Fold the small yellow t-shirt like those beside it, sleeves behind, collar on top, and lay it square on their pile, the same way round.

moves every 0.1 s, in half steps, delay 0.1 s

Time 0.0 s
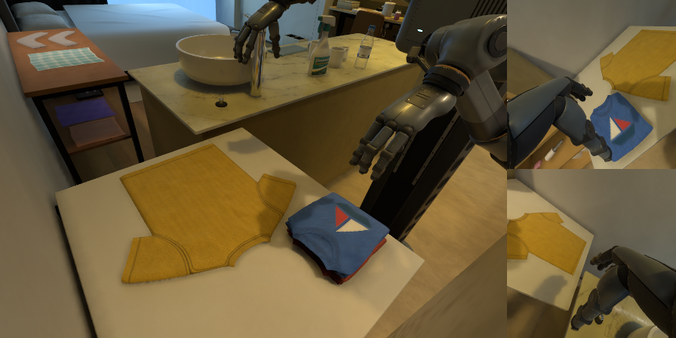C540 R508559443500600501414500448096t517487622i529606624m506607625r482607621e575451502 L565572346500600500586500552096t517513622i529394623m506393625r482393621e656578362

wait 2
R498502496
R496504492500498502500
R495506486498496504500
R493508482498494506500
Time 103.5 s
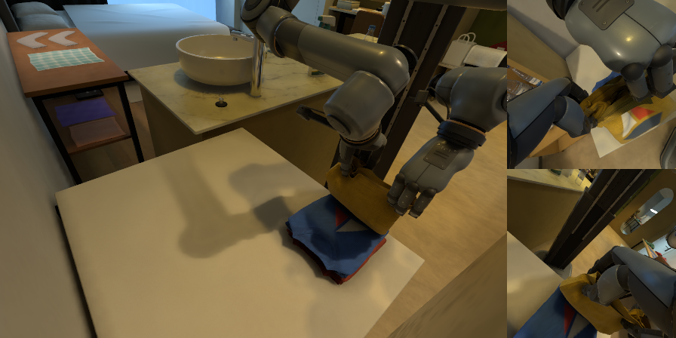C540 R558590355508600503570492571005t520536623i525559626m506557625r487551621e508528413 L576590333512599509576485563003t513462622i524443624m506442624r487449621e675541373

R483512487 L485512487
R485512489 L485512487
R487510491 L487510489
R490508493 L490510493
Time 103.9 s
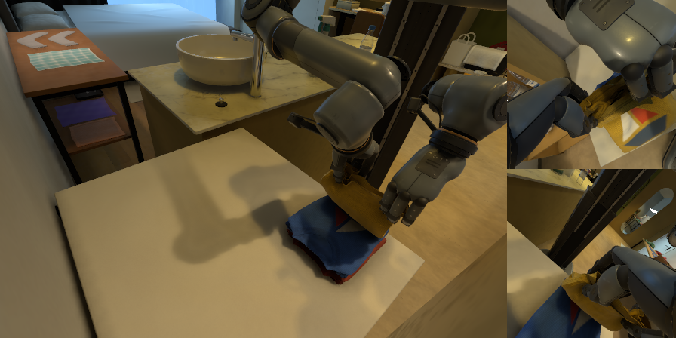C540 R554593352508600503570492571005t520536623i525559626m506557625r487551621e509528411 L572593330512599509577485563003t513462622i524443624m506442624r487449621e671542371

R494506496 L494506496
R496506498 L496504496
hold
R498500500
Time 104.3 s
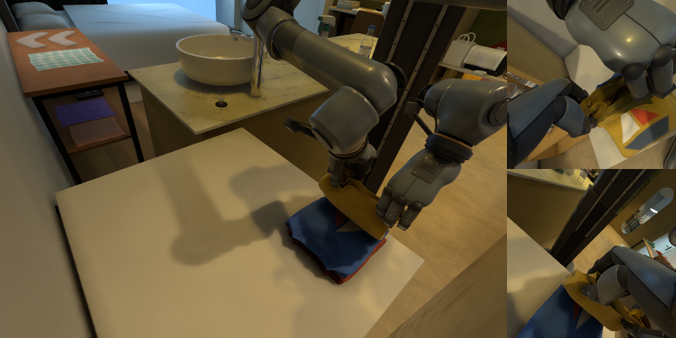C540 R553594351508600503570492571005t520536623i525559626m506557625r487551621e509528410 L570594329512599509577485563003t513462622i524443624m506442624r487449621e669542370

hold
hold
R498502500500502500500 L498502498
R496504498 L496504496500500498500
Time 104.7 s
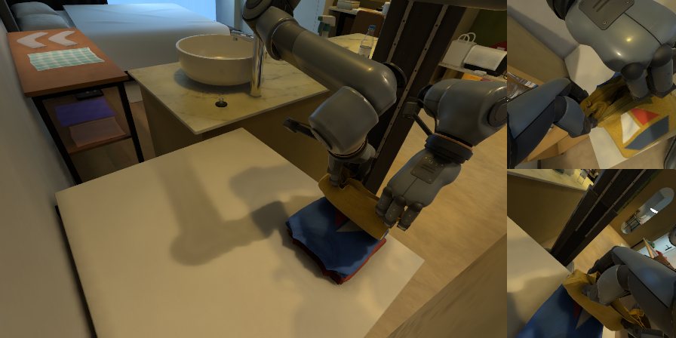C540 R552594351508600503570492571005t520536623i525559626m506557625r487551621e509528410 L570594329512599509577485563003t513462622i524443624m506442624r487449621e669542370

R492506496500502502500 L492506492
R489508491 L489508489
R487510491 L487510489
R487512491500500500500 L487512489500502500500
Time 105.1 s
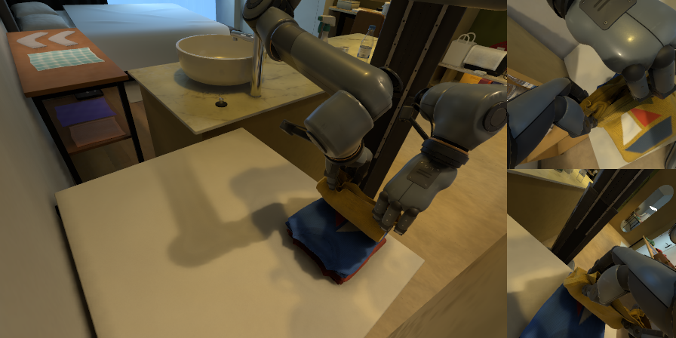C540 R551596349508600503571493570005t520536623i525559626m506557625r487551621e509527409 L569596327513599509576484563003t513462622i524443624m506442624r487449621e667542369

R487514491500502500500 L487514489
R489514491 L489514491
R489514491 L489514491500502500500
R488514493500502500500 L489514491
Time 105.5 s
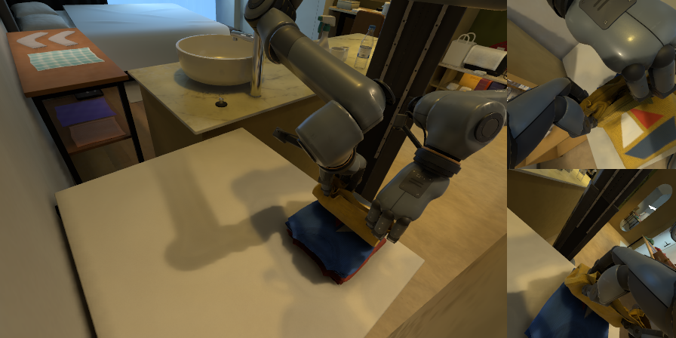C540 R548599347508600503572492569005t520536623i525559626m506557625r487551621e510527408 L566599325513599509577484562003t513462622i524443624m506442624r487449621e663543367

R490514493 L491516491
R490516493 L491516491500502500500
R490518493 L491516491
R492518496500502502500 L492518492
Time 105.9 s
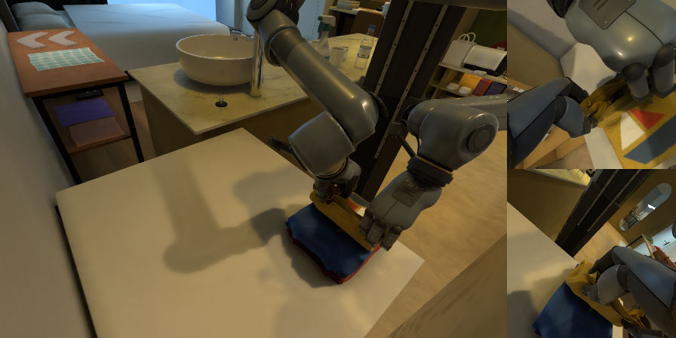C540 R546602346508600503573492568005t520536623i525559626m506557625r487551621e511527406 L563602323513599509578484560003t514462622i524443624m506442624r487449621e661542366

R494516496 L492518494500502500500
R494514496500502500500 L492514496
R494512498 L496510496
R496508498 L498508498
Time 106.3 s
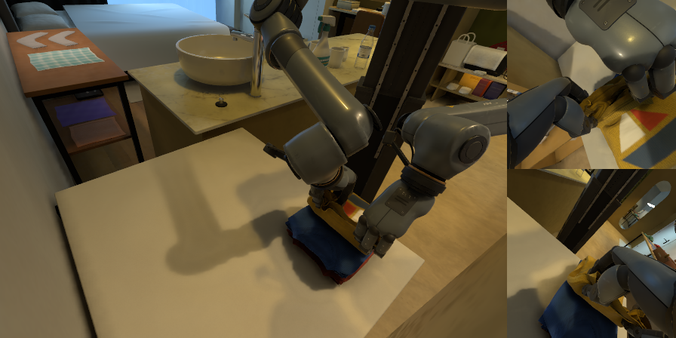C540 R545606345508600503574492567005t520536623i525559626m506557625r487551621e513527404 L562606322513599509579484559003t514462622i524443624m506442624r487449621e658542364

hold
hold
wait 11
Rt500525490i498482493m500491496r500500499 L500500500500502500500t506477491i499515494
Rt499515495i499489496m500496498r500503500 Lt505487496i499508497m500504498r500496500
